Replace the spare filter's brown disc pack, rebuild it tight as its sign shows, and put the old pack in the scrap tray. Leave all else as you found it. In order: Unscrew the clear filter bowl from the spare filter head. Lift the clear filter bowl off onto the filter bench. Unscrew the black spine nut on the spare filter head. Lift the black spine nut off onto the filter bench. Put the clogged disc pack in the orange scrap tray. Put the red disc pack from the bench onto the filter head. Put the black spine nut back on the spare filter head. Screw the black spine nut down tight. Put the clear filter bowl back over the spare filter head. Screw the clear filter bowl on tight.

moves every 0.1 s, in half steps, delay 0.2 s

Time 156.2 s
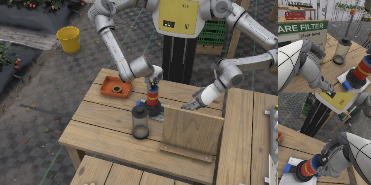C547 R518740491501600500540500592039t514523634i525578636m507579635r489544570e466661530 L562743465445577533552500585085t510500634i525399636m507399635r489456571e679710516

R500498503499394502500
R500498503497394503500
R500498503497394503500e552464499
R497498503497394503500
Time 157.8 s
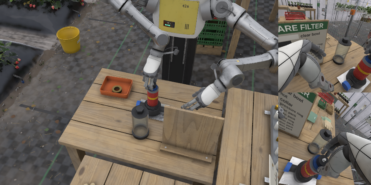C547 R519740491500600500469500405039t514523634i525578636m507579635r489543571e460636544 L562743465445576533552500585085t510500634i525399636m507399635r489456571e679710516

R496500505500420497500e449510531
R500498503500440497500
R500496500500460497500
R499498502500480497500
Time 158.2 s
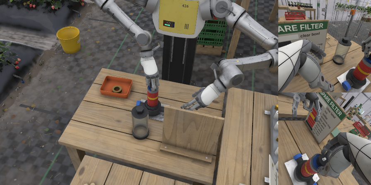C547 R518740492499600500535501406039t514523634i525578636m507579635r489543571e449638551 L561743465445577533552500585085t510500634i525399636m507399635r489456571e679710516

hold
hold
hold
R500498503t500503500i500498500m500498500
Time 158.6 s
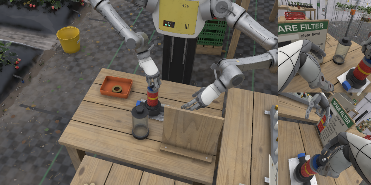C547 R518740491500600500548500412039t514523634i525578636m507579635r489543571e447639552 L562743465445577533552500585085t510500634i525399636m507399635r489456571e679710516

Rt501506500i500494500m500495500
R499498502501502498500m500495500
R497500503501504498500t501505500i500494500m500495500
R499500504500510500500t500503499i500498499m500499499
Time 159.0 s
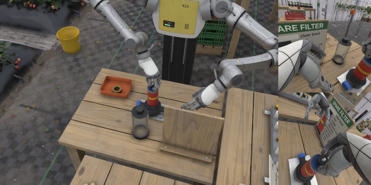C547 R518739491500600501547500412031t515527634i525573636m507575635r489543571e447639552 L562743465445577533552500585085t510500634i525399636m507399635r489456571e679710516

R499500504500520500500t501514496i499493498m500495498r500500498
R500500503500540500500t502524492i499488496m499490496r500500497
R500498503499560502500t502527491i498486496m499489496r500500497
R502496501499584502500t502527491i498485496m500489496r500500497e559490465
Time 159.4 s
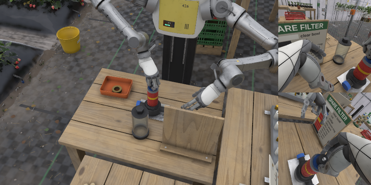C547 R518740492501600501531501405025t515530634i526572635m507571634r489544570e450637551 L562743465445577533552500585085t510500634i525399636m507399635r489456571e679710516

R502496501500602500500t502526492r500500497
R502496501500608503500t502525492i498486496m500492497r500500497e593496449
R503498500500608503500t502522493i498488497m500494498r500500497
R500498500500610503500t501519494i498491497m500495498r500501497
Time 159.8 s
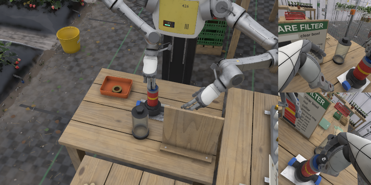C547 R518740492502600501461501408024t515530634i526571635m507569634r489544566e464636543 L562743465445577533552500585085t510500634i525399636m507399635r489456571e679710516

R500496500502610501500t501516496i499492498m500497499r500501497e579522459
R500498500502610501500t501514496i499493498m500498499r500501497
R498498499500610503500t500513496r500501498
R498498499502608501500t500512497i499494498m500498499r500501498
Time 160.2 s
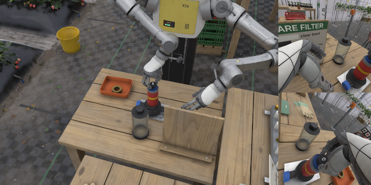C547 R518740492501600500406501467025t515530634i526571635m507570634r489545562e480640534 L562743465445577533552500585085t510500634i525399636m507399635r489456571e679710516

R498498499500608500500t500512497r500502499
R497496500500610500500t501514496i499493498m500497499e512546479
R497496500500610500500t501516496i498491498m500496499
R497498500501610498500t501518495m500495498
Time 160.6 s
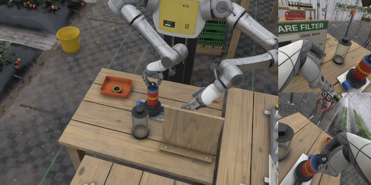C547 R518740492500600500412500547025t515529634i526571635m507570634r489547560e485649528 L562743465445577533552500585085t510500634i525399636m507399635r489456571e679710516

R497496500501608498500t501518495i498490497m500494498
R496496502501610498500t501517496
R496496502500610500500t501516496i499490497e445528507
R496496502500610500500t500516496
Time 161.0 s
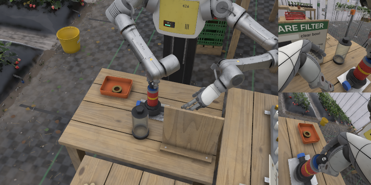C547 R519740491500600500474500597024t515530634i526572635m507570634r489547560e478659527 L562743465445577533552500585085t510500634i525399636m507399635r489456571e679710516

R496496502500610497500t500515496i499491498m500496499
R495496503500610497500t500514496e416502535
R495496503500610497500t500513497i498492498
R497496503500610497500t500512497m500497499
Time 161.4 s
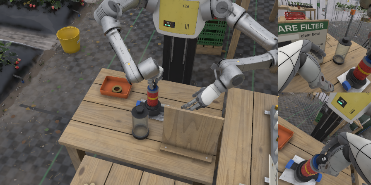C547 R519740491499600500554500584025t515530634i526571635m507570635r489547560e462660532 L562743465445577533552500585085t510500634i525399636m507399635r489456571e679710516

R496496505500610497500t500511497i499493498e422476558
R496496505500610497500t500510497m500498499
R499496504500608497500t500510497
R499496504498598499500t500511497
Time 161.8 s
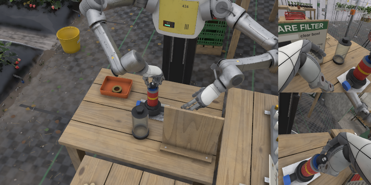C547 R518740491499600501599500517025t515530634i526571635m507570635r489547560e446654545 L562743465445576533552500585085t510500634i525399636m507399635r489456571e679710516

R499496504498582499500t500514497i498492498m500496499
R499496504498562499500t500516496i498491498m500495498
R499498504498544499500t500517496
R499498504498524499500t500516496
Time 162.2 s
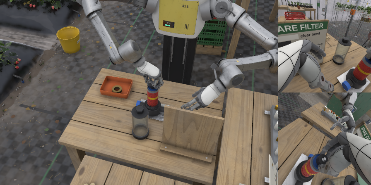C547 R518740491500600501590500457025t515530634i526571635m507570634r489547560e444643552 L562743465445577533552500585085t510500634i525399636m507399635r489456571e679710516

Rt500515496
Rt500514497m500496499
Rt500512497i499492498
Rt500509498i499494498m500497499
R500498503500496500500t500503499i500498499m500499499
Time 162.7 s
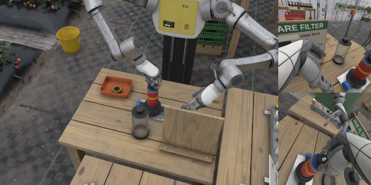C547 R518740491501600501585500447025t515530634i526571636m507570635r489547560e445641553 L562743465445577533552500585085t510500634i525399636m507399635r489456571e679710516

R500498503500492500500t500500499i500501500m500500499
R500498503498482499500t500499500m500501500
R499498504498470499500i500501500m500501500
R497498503500448500500i500501500m500502500
R499498502500426500500t500498500i500503500m500503500
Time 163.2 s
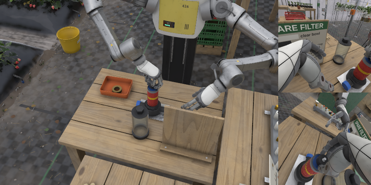C547 R518740492501600500590499456029t515527634i526573636m506571634r489547560e443645552 L562743465445577533552500585085t510500634i525399636m507399635r489456571e679710516

R500500500498410499500t499495500i500505500m500506500r500499503
R500500500498400499500t499494500r500499506
R499500502500394500500t500497500m500503501e564538436
R500498503500394500500r500499506
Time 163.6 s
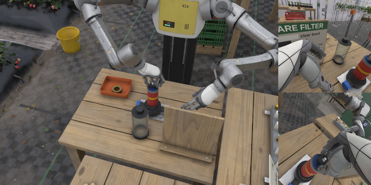C547 R518740492501600500599499514036t514525634i526577636m506577634r489546562e445656544 L562743465445577533552500585085t510500634i525399636m507399635r489456571e679710516

R503496503499394502500t500501500r500498505
R500498503500394503500r500498504
R500498503500394503500
R500498503499394502500e591500463
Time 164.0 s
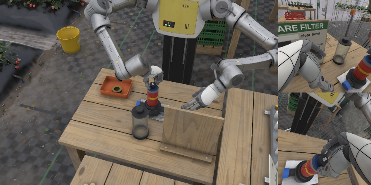C547 R518740492502600500558499582039t514523634i526578636m506578635r489544570e462661532 L562743465445577533552500585085t510500634i525399636m507399635r489456571e679710516

R500498503499394502500r500500501
R500498503497394503500
R500498503497394503500
R499498502499394502500e551468497
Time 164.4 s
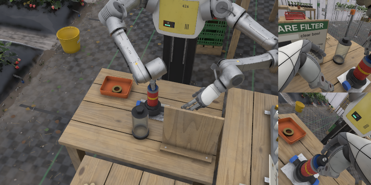C547 R518740492502600500481500598039t514523634i526578636m506578635r489543571e477659527 L562743465445577533552500585085t510500634i525399636m507399635r489456571e679710516

R499498502499394502500
R500498503496392502500
R500496503497392500500
R497496503499394502500e499454520
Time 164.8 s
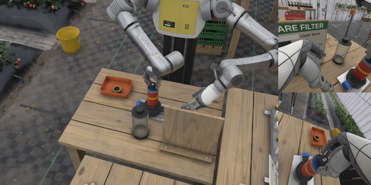C547 R518740491501600501416501554039t514523634i526578636m506578635r489544571e484651528 L562743465445577533552500585085t510500634i525399636m507399635r489456571e679710516

R497498503497394500500
R500498503497394500500
R500496503498394499500
R497498503500396500500e442472533
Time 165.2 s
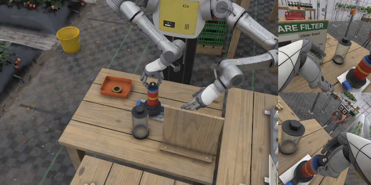C547 R518740491501600500403501476039t514523634i526578636m506578635r489544572e480641534 L562743465445576533552500585085t510500634i525399636m507399635r489456571e679710516

R497498503498396499500
R499498504498394499500
R499498504498394499500e411502544
R499498504500398497500
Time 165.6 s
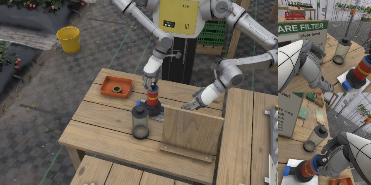C547 R518740491500600501451501413039t514523634i526578636m506578635r489544572e465637542 L562743465445576533552500585085t510500634i525399636m507399635r489456571e679710516

R497498503500408497500e429510540
R497498503500420497500
R500496503500440497500
R499498502499460494500
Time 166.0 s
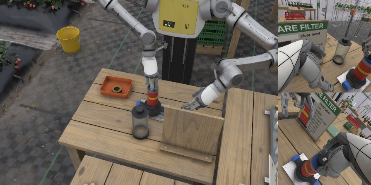C547 R518740492499600501523501403039t514523634i526578636m506578635r489544572e450638550 L561743465445577533552500585085t510500634i525399636m507399635r489456571e679710516

R497498500501478496500
R497498500500494497500
hold
hold
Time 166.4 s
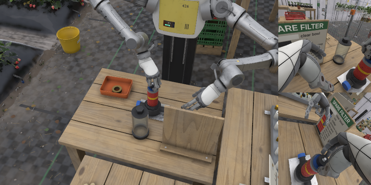C547 R518740491500600500548500412039t514523634i526578636m506578635r489544572e447639552 L562743465445577533552500585085t510500634i525399636m507399635r489456571e679710516

Rt500502500i500498500m500498500
Rt501505500i500494500m500495500
R499500502500504500500t501505500
R500500503500506500500t501505500i500494500m500495500
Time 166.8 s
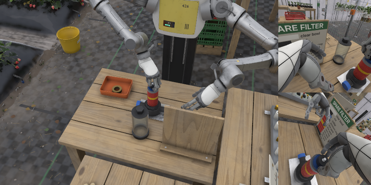C547 R518740491500600500548500412035t514525634i526576636m506576635r489544572e447639552 L562743465445577533552500585085t510500634i525399636m507399635r489456571e679710516

R499498504500510500500t500499500i500494500m500495500e512494494
R499498504500518500500i500498500m500495500e518490494
R499500504502538501500t501517495i498492497m500494497r500500498
R499498504500560500500t504533488i497484494m500487493r500500497
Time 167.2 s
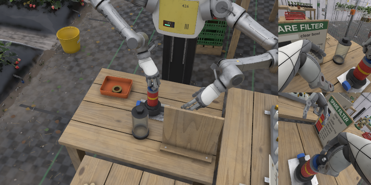C547 R518740491501600500540500408029t515526634i526572636m506571636r489544572e449637552 L562743465445577533552500585085t510500634i525399636m507399635r489456571e679710516

R500498503500582500500t505540483i497480492m499483491r500500497
R500496503499596502500t504539484i497479493r500500497e575494455
R502496501500600503500t504540483i497479492m499482492r500500497
R502496501500602503500t504538484i497479493m500484493r500500497e589502453
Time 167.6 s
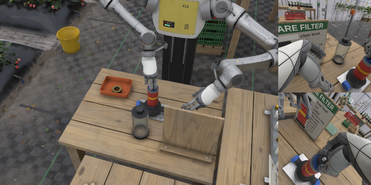C547 R518740492501600501483501401023t515531633i526571635m505569634r489544568e459636546 L561743465445577533552500585085t510500634i525399636m507399635r489456571e679710516

R500496500499602502500t503535485i497481493m501486494r500500497
R500496500499602502500t503531488i497483494m501488495r500501497
R500496500502602501500t502528490i497485495m501490496r500501497e566528463
R500496500502602501500t502526491i497486496m500491496r500501497
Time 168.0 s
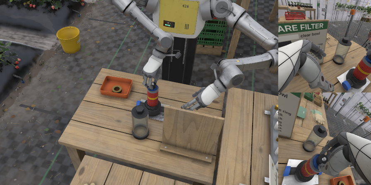C547 R518740492501600500419501441023t515530634i526570635m506568634r489544564e476638537 L562743465445577533552500585085t510500634i525399636m507399635r489456571e679710516

R498496499500602500500t501524492i498487496m500492497
R498496499500602500500t501522493i498488496m500492497r500501498
R497496500500602500500t501521493m500493497
R497498500500602500500t501520494r500502499e509546479
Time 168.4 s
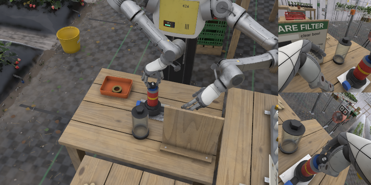C547 R518740492501600500401501514024t515530634i527571635m506569635r489545561e484646530 L562743465445577533552500585085t510500634i525399636m507399635r489456571e679710516

R497496500500602500500t501522493
R497496500501602498500t501524492i497487496m500491497
R497496500501602498500t501526491i497486495m500490496
R496496502500602500500t501526491i497485495
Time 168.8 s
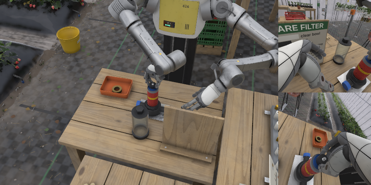C547 R519740492500600500439500579024t515530634i526571635m506569635r489547560e483655527 L562743465445577533552500585085t510500634i525399636m507399635r489456571e679710516

R496496502500602500500t501526491e452526505
R496496502501602498500t501527491
R496496502500602497500t501527491
R496496502500602497500t501527491
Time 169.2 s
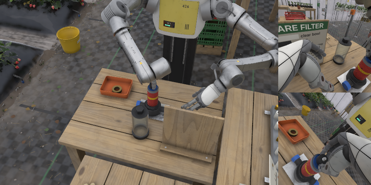C547 R519740491500600500511500599023t515530634i526571635m506569635r489547560e472660528 L562743465445577533552500585085t510500634i525399636m507399635r489456571e679710516

R497496503500604497500t501527491e421494537
R497496503501604498500t501527491
R496496505501604498500t501527491
R496496505500602497500t500527491
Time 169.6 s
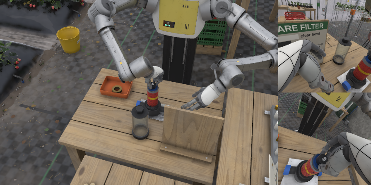C547 R518740491499600500577500564023t515530634i526571635m506569635r489547560e456659536 L562743465445577533552500585085t510500634i525399636m507399635r489456571e679710516

R497496503498594499500t500527491
R498496506500582497500t500527491i498486496
R498496506500564497500t500527491
R498496506498546499500t500527491
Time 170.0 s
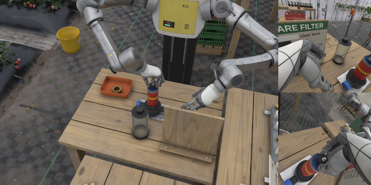C547 R518740491500600501600500501023t515530634i526570635m506569635r489547560e444653547 L562743465445576533552500585085t510500634i525399636m507399635r489456571e679710516

R499496507498526499500t500526491
Rt500525492m500491497
Rt500525492i497487496
Rt500524492m500492497
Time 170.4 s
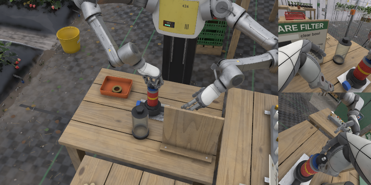C547 R518740491500600500598500481023t515530634i527570635m506569635r489547560e442650550 L562743465445576533552500585085t510500634i525399636m507399635r489456571e679710516

Rt499518494i497490497m500494497
Rt500506498i499497499m500498499
Rt500499500i500501500m499500500
Rm500501500
Ri500501500
Rt500501500i500501500m500501500
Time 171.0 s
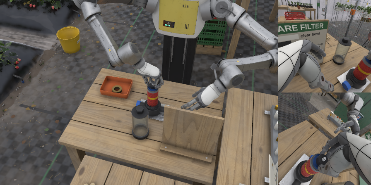C547 R518740491500600500598500480028t515527634i527572635m506571635r489547560e442650550 L562743465445577533552500585085t510500634i525399636m507399635r489456571e679710516

R499498502500498500500t500499500i500503500m500502500
R499498502500486500500t499495500i500506500m500507500r500499503
R500500503500468500500t499491499i499509500m500511500r500497506
R499500502500446500500t498489500i499511500m500512500r500497507e521530468
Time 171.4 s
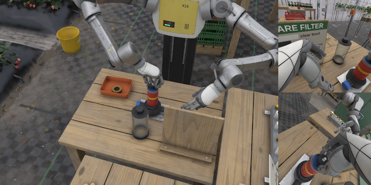C547 R518740492500600500599500485032t514526634i527575635m506574635r489547561e442650550 L562743465445577533552500585085t510500634i525399636m507399635r489456571e679710516

R499498502500426500500t498490500i499511500m500511500r500498507
R499498502500410500500t498490500i499511500m500510500r500499505
R502498501500402500500t498490500i499511500m500510500
R502498501500398500500t498489500i500511500m500511500r500500502
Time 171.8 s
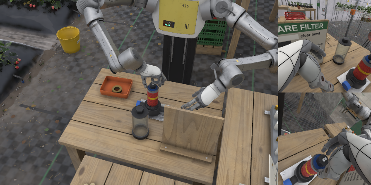C547 R518740492501600500593499537059t512513634i526588635m506589635r489543569e448657542 L562743465445577533552500585085t510500634i525399636m507399635r489456571e679710516

R500498503500398500500t498489500i500511500m500511500e587520447
R500498503499398502500t498489500i500511500m500511500
R500498503499398502500m500508500
R499498504499398502500
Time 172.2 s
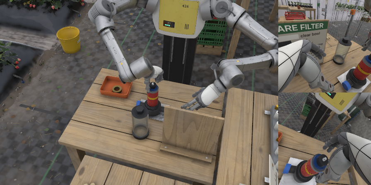C547 R518740491502600500540499592087t510499634i526603636m506602635r489543571e464661531 L562743465445577533552500585085t510500634i525399636m507399635r489456571e679710516

R499498504500398503500e580488477
R500498503499398504500
R499498502497398503500
R497498503499398502500
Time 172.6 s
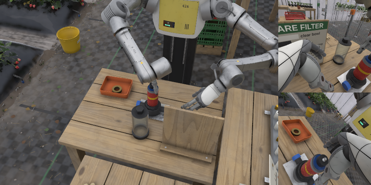C547 R518740491501600500465500594095t510495634i526607636m506607635r489543571e479658527 L562743465445577533552500585085t510500634i525399636m507399635r489456571e679710516

R497498503499398502500
R499496502499406502500e520460511
R500496503499420502500
R499498504500440500500
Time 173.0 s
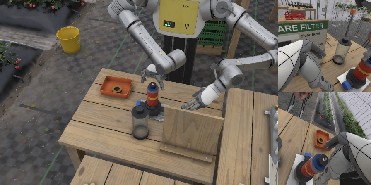C547 R518740491501600501410500544095t510495634i526607636m506607635r489543571e484650528 L562743465445577533552500585085t510500634i525399636m507399635r489456571e679710516

R497494503500456500500
R499478502498468499500
R499460502498474499500
R496450499499472502500
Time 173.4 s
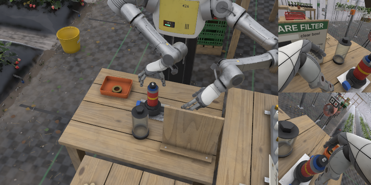C547 R518738491501600501400501508095t510495634i526607636m506607635r489543571e483645531 L562743465445577533552500585085t510500634i525399636m507399635r489456571e679710516

R492450491499468502500
R487464474500466500500
R480480461500466500500e484490510
R475494449498466499500e483500505
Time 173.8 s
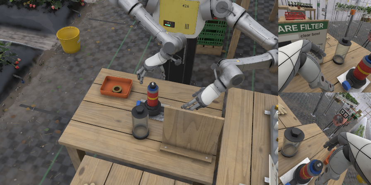C547 R517729488500600501401500484095t510495634i526607636m506607635r489543571e480638535 L562743465445577533552500585085t510500634i525399636m507399635r489456571e679710516

R474500443498466499500
R472502442498466499500
R472504442498466499500
R472504442497466500500
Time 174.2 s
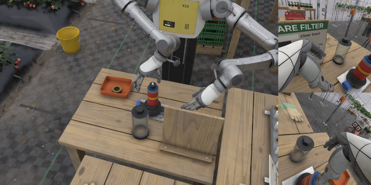C547 R511729476501600501409501459095t510495634i526607636m506607635r489543571e476639536 L562743465445577533552500585085t510500634i525399636m507399635r489456571e679710516

R472504442497466500500
R472504442498466499500
R473504445498468499500
R477504456498474499500
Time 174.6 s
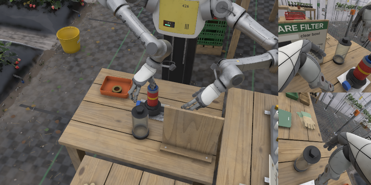C547 R506730462500600501423501436095t510495634i526607636m506607635r489543571e470643536 L562743465445577533552500585085t510500634i525399636m507399635r489456571e679710516

R482502468496480499500
R490500484
R497498497498498499500
hold
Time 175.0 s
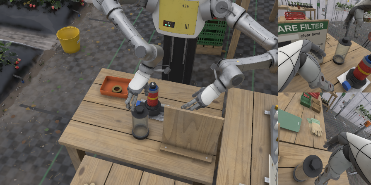C547 R502730454500600501433501426095t510495634i526607636m506607635r489543571e467646536 L562743465445577533552500585085t510500634i525399636m507399635r489456571e679710516

hold
R500524503
R500552503
R499572502
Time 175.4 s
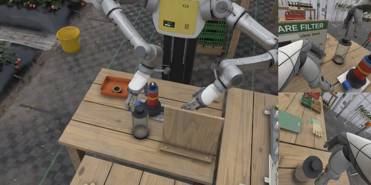C547 R502732454501600501433501426095t510495634i526607636m506607635r489543571e467647535 L562743465445577533552500585085t510500634i525399636m507399635r489456571e679710516

R499578502
R499566504e512538482
R499546504e511528486
R499522504
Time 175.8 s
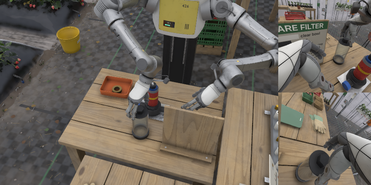C547 R502748454501600501433501426095t510495634i526607636m506607635r489543571e468655531 L562743465445577533552500585085t510500634i525399636m507399635r489456571e679710516

hold
hold
hold
Rt500502500i500497500m500497500
Rt501505500i500493500m500493500
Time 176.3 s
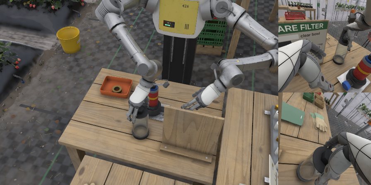C547 R502751454501600500433501426095t510496634i526607636m506607635r489543571e469657530 L562743465445577533552500585085t510500634i525399636m507399635r489456571e679710516

Rt501508500i500491500m500490500
Rt502509500i500490500m500489500
Rt502509500i500496500m500495500
Rt500498500i500501500m500501500
Rt500515500i499493500m500492499r500500499
